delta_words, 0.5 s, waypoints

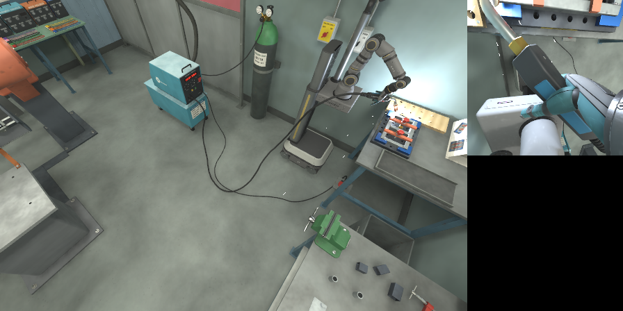R 1038 976 1199, -17 50 85, -16 83 -53, 49, tips 28 9 107, 19 105 95, 4 37 79. Base. Camera 1325, -1 83 56, 100 2 0

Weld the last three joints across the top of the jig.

R right 2 down 6 near 6 tipleft 3 close 14t504523497i500495503m500491489 B500500500
